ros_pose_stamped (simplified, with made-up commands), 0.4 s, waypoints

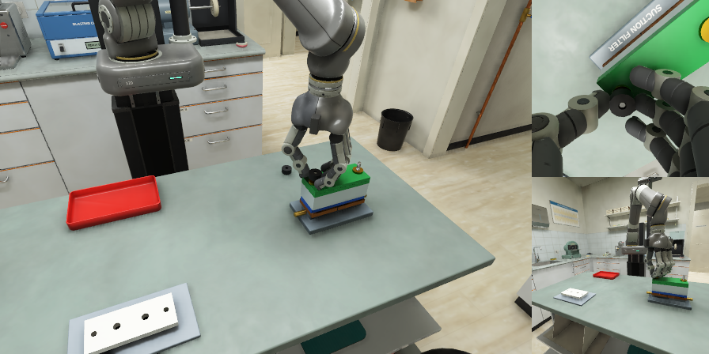R 628 300 136, 0 0 -100, 65 76 1, 23, tips 0 -22 176, 30 18 177, 0 24 179, -30 17 177. Base. Camera 1121 -7 545, -74 30 -60, 36 93 2
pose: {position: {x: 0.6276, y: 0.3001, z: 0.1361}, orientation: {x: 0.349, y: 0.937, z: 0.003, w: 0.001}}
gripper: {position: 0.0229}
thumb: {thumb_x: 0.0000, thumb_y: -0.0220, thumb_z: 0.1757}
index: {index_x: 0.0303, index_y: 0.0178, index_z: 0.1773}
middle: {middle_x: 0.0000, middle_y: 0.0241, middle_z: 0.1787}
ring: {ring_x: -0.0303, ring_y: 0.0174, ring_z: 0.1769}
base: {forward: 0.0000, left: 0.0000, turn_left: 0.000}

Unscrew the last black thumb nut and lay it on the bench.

pose: {position: {x: 0.6294, y: 0.2990, z: 0.1359}, orientation: {x: -0.083, y: 0.997, z: -0.001, w: -0.002}}
gripper: {position: 0.0079}
thumb: {thumb_x: 0.0000, thumb_y: -0.0199, thumb_z: 0.1747}
index: {index_x: 0.0303, index_y: 0.0184, index_z: 0.1773}
middle: {middle_x: 0.0000, middle_y: 0.0170, middle_z: 0.1765}
ring: {ring_x: -0.0303, ring_y: 0.0178, ring_z: 0.1770}
base: {forward: -0.0001, left: 0.0000, turn_left: 0.000}
